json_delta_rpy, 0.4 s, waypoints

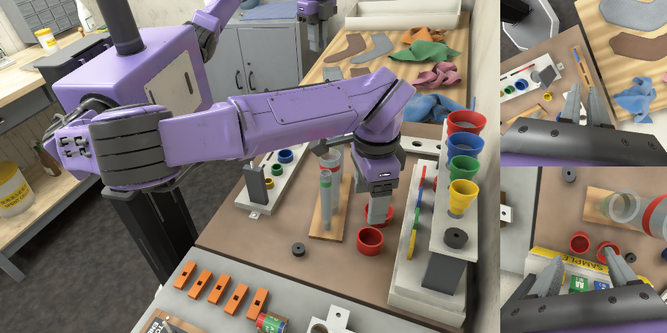R 580 -152 122, -1 0 -100, -36 93 0, 68. L 410 316 237, 0 0 -100, 66 75 0, 16. Base. Camera 579 -599 583, -35 70 -63, 93 32 -16

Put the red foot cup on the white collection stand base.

{"right": {"position": {"x": 7.6, "y": -7.0, "z": -94.2}, "rotation": {"roll": -0.1, "pitch": -0.7, "yaw": 0.8}}, "left": {"position": {"x": -0.1, "y": 0.1, "z": 0.1}}, "base": {"forward": 0.1, "left": 0.0, "turn_left": 0.0}}
